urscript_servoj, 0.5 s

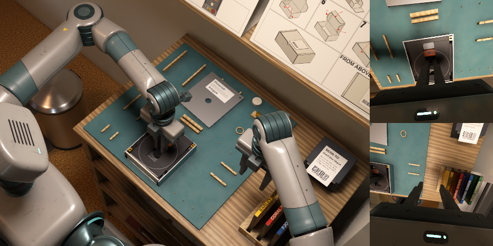R joints 104 60 -84 118 105 -102 59, 499 -331 186, 0 0 -100, 1 -100 0, 56. L joints 90 12 -89 115 -87 91 -77, 449 -39 55, -3 0 -100, 0 -100 0, 13. Torso joints 569. Base. Camera -27 -510 1331, 40 32 -86, 67 -74 3
servoj([1.8113, 1.0521, -1.4638, 2.0571, 1.8284, -1.7886, 1.0322]) # right
rq_move(143) # right
servoj([1.5757, 0.2112, -1.5464, 2.0004, -1.5249, 1.5855, -1.3507]) # left
rq_move(229) # left
set_torso([0.569])
set_base([0.000, 0.000, 0.0000])

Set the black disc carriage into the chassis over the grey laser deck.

servoj([1.8126, 1.0525, -1.4630, 2.0582, 1.8297, -1.7896, 1.0333]) # right
servoj([1.5923, 0.2115, -1.5276, 1.9956, -1.4922, 1.5983, -1.3630]) # left
rq_move(222) # left
